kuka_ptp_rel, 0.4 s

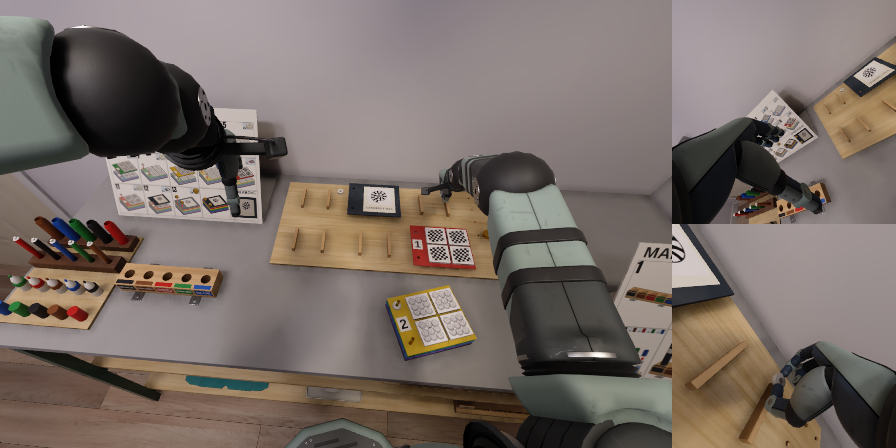R joints 101 15 -18 54 -6 -6 4, 664 -449 840, 1 -15 -99, 96 -28 5, 5, tips 15 26 90, 16 51 91, 6 36 56, -8 32 49. L joints 158 13 53 110 53 -19 3, 475 60 1153, 0 0 -100, -100 0 0, 81, tips 13 10 103, 18 -89 104, 3 -89 105, -11 -90 102. Torso joints 729. Base. Camera 130 -17 1457, 62 -13 -77, -21 -98 0

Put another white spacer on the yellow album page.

R: PTP_REL {A1 1.94, A2 -0.19, A3 -0.45, A4 1.41, A5 -0.17, A6 -0.47, A7 -0.33}
R: GRIP(0.0)
